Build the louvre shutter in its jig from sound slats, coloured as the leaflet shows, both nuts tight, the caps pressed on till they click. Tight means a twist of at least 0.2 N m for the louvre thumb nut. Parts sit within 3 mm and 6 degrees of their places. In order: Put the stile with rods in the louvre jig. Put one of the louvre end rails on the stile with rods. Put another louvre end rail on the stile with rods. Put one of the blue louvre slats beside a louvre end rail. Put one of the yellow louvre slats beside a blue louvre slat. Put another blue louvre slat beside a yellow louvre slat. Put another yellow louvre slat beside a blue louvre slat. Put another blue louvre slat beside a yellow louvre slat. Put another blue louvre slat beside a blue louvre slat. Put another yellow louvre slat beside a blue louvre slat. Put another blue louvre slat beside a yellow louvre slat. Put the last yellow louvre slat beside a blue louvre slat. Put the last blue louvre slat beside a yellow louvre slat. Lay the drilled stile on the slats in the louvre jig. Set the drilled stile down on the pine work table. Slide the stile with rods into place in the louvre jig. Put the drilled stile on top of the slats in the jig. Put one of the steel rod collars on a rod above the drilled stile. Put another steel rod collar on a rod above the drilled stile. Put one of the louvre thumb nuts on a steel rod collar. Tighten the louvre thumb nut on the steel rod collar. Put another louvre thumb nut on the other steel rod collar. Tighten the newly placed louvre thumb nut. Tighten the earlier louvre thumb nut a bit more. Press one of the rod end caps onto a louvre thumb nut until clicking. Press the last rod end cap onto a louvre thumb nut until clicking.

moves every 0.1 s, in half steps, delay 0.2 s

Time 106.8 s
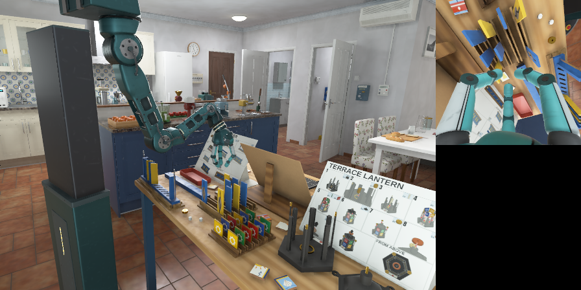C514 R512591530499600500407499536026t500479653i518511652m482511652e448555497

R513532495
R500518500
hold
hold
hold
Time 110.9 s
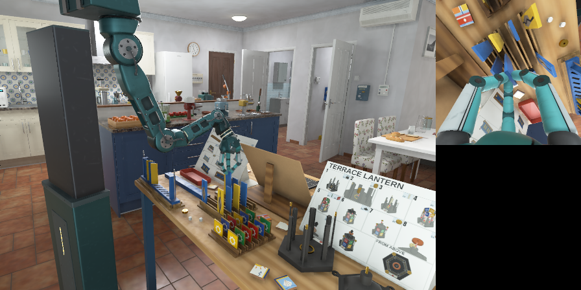C514 R515597528500600500408500539004t500492651i513508653m494504651e448555496

R430498532498482502500
R413498540498478500500
R404498543498478500500
R402500545498478502500
R402500545500476504500
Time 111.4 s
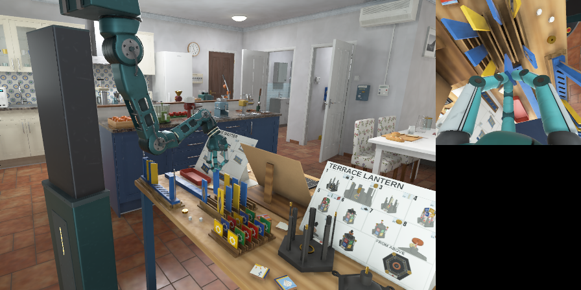C514 R497597537501600498403501524004t500492651i513508653m494504651e438558494

R402500545500476502500
R404500543500476502500
R404498545498476502500
R402498545498476504500
R402498545500476504500
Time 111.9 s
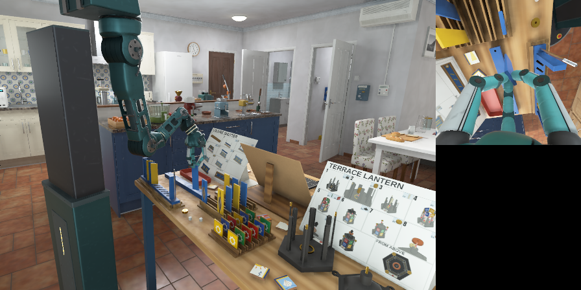C514 R471597548501600497400501503004t500492651i513508653m494504651e430559492

R402500545500476502500
R402500545498478502500
R402498545498476502500
R402498547500476504500
R404500545500476504500
